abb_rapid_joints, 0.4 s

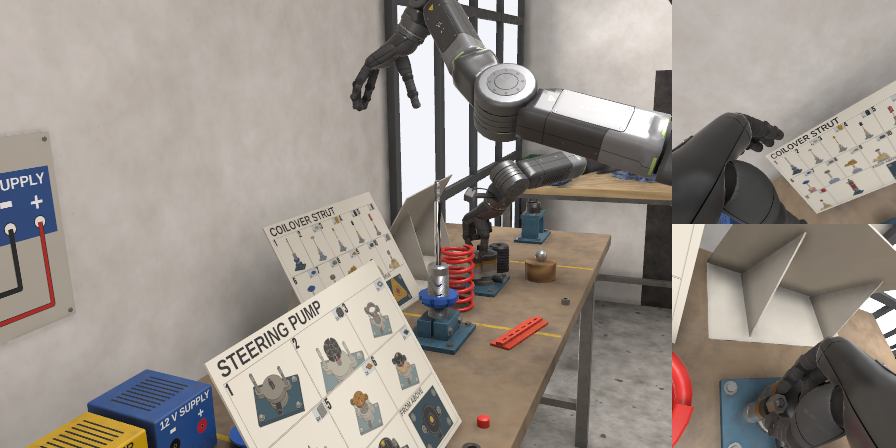R joints 71 49 -83 101 38 -84 91, 527 -282 109, -1 -1 -100, 82 -57 0, 13, tips 15 27 124, 16 66 126, 6 44 66, -10 40 59, -22 41 53. L joints 105 3 -50 51 46 -102 35, 613 46 502, 0 0 -100, -100 0 0, 96, tips 15 12 123, 21 -106 124, 4 -106 125, -13 -107 122, -28 -104 102. Torso joints 319. Base. Camera 78 1254 567, 47 -85 -23, -88 -48 -5
T_ROB_R: MoveAbsJ [71.1,48.9,-83.2,101.2,38.1,-84.1,90.9], vmax, fine, tool0;
T_ROB_R: g_MoveTo 12.6;
T_ROB_R: Set_thumb [14.7,27.4,124.3];
T_ROB_R: Set_index [15.5,65.8,125.5];
T_ROB_R: Set_middle [6.4,44.1,65.8];
T_ROB_R: Set_ring [-9.8,40.5,59.4];
T_ROB_R: Set_little [-21.9,40.6,53.4];
T_ROB_L: MoveAbsJ [104.9,2.6,-49.8,51.0,46.5,-101.5,35.2], vmax, fine, tool0;
T_ROB_L: g_MoveTo 96.0;
T_ROB_L: Set_thumb [15.1,12.0,123.1];
T_ROB_L: Set_index [21.1,-105.7,124.2];
T_ROB_L: Set_middle [4.0,-106.2,125.3];
T_ROB_L: Set_ring [-12.5,-106.9,121.5];
T_ROB_L: Set_little [-28.1,-104.4,102.2];
Set_torso [319.0];
Set_base [0.0,0.0,0.0];

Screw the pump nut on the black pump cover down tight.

T_ROB_R: MoveAbsJ [72.0,59.9,-84.5,99.6,57.8,-48.7,35.4], vmax, fine, tool0;
T_ROB_R: g_MoveTo 11.6;
T_ROB_R: Set_thumb [15.1,26.9,124.3];
T_ROB_R: Set_index [15.3,64.9,124.8];
T_ROB_R: Set_middle [6.4,42.5,72.4];
T_ROB_R: Set_ring [-9.9,40.3,65.0];
T_ROB_R: Set_little [-21.5,39.3,58.0];
T_ROB_L: MoveAbsJ [104.8,2.7,-49.8,50.8,46.5,-101.4,35.0], vmax, fine, tool0;
Set_base [-0.1,0.0,0.0];
